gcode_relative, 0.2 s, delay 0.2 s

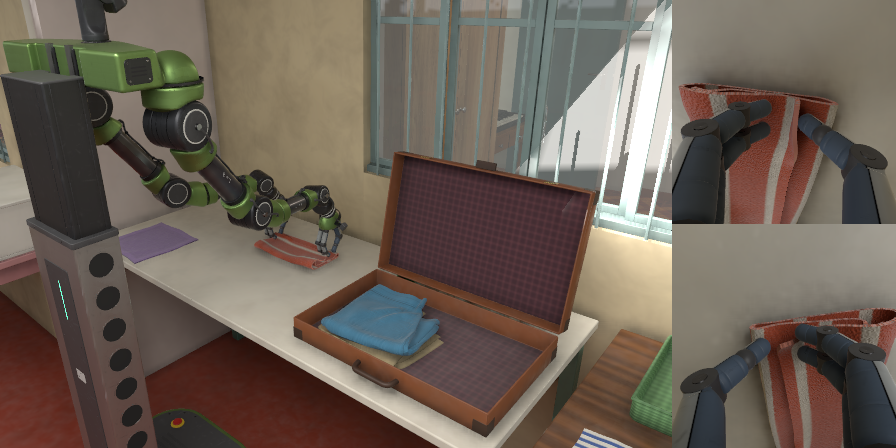R 704 -131 817, -5 0 -100, -100 4 5, 24, tips 0 -21 146, 12 19 147, -12 20 147. L 691 132 817, -4 0 -100, 100 4 -4, 25, tips 0 22 146, 12 -20 147, -12 -20 147. Base. Camera -662 -1357 1699, 69 61 -39, 65 -76 -2

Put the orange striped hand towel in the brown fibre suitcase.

T1 G91 G1 X3.9 Y0.9 Z0.5 A-0.1 B-0.6 C0.0 S36.0
T1 M100 (thumb) 0.0 -2.9 -0.2
T1 M100 (index) 0.0 2.9 0.0
T1 M100 (middle) 0.0 2.6 0.0
T2 G91 G1 X9.0 Y-0.6 Z0.8 A-0.4 B-0.4 C0.0 S35.4
T2 M100 (thumb) 0.0 3.6 1.0
T2 M100 (index) 0.0 -1.8 0.1
T2 M100 (middle) 0.0 -1.7 0.1
